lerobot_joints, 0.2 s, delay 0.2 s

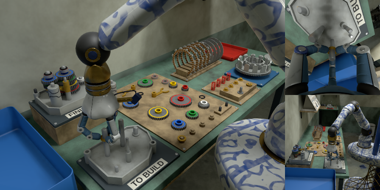R joints -49 33 20 94 -13 55 -61, 286 440 88, 1 0 -100, -70 72 0, 20, tips 0 -19 133, 15 9 132, -16 8 132. Torso joints 498. Base. Camera -231 552 528, 79 -34 -51, -42 -91 -3
{"j1.pos": -48.5, "j2.pos": 33.3, "j3.pos": 19.9, "j4.pos": 93.8, "j5.pos": -13.5, "j6.pos": 54.9, "j7.pos": -61.1, "grip.pos": 14, "thumb_x.pos": 0.0, "thumb_y.pos": -19.3, "thumb_z.pos": 132.5, "index_x.pos": 15.3, "index_y.pos": 8.5, "index_z.pos": 132.4, "middle_x.pos": -15.5, "middle_y.pos": 8.3, "middle_z.pos": 132.0, "t1.pos": 497.9, "forward.pos": 0.0, "left.pos": 0.0, "turn_left.pos": 0.0}

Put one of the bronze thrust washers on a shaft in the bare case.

{"j1.pos": -49.7, "j2.pos": 37.5, "j3.pos": 18.2, "j4.pos": 96.0, "j5.pos": -15.1, "j6.pos": 48.4, "j7.pos": -59.9, "grip.pos": 4, "thumb_x.pos": 0.0, "thumb_y.pos": -16.8, "thumb_z.pos": 130.4, "index_x.pos": 11.4, "index_y.pos": 5.8, "index_z.pos": 130.2, "middle_x.pos": -12.1, "middle_y.pos": 6.7, "middle_z.pos": 130.1, "t1.pos": 497.8, "forward.pos": 0.0, "left.pos": 0.1, "turn_left.pos": 0.0}
